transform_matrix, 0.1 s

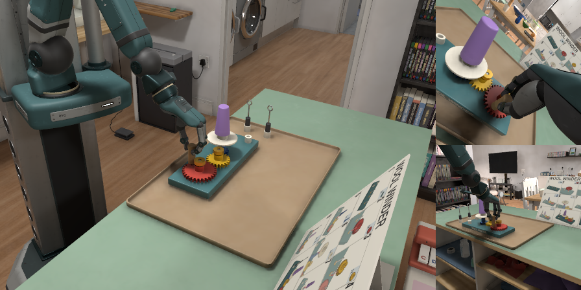R 454 190 95, 4 3 -100, 93 37 4, 11, tips 15 33 124, 21 60 125, 4 59 125. Camera 1184 -315 640, -67 54 -52, 61 79 4
matrix: -0.370 0.928 0.036 0.454 0.929 0.369 0.027 0.190 0.011 0.043 -0.999 0.095; gripper: 0.011; thumb: 0.015 0.033 0.124; index: 0.021 0.060 0.125; middle: 0.004 0.059 0.125

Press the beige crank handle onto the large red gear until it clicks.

matrix: -0.370 0.928 0.037 0.455 0.929 0.369 0.026 0.189 0.011 0.044 -0.999 0.095; gripper: 0.000; thumb: 0.017 0.050 0.118; index: 0.020 0.048 0.121; middle: 0.004 0.054 0.123
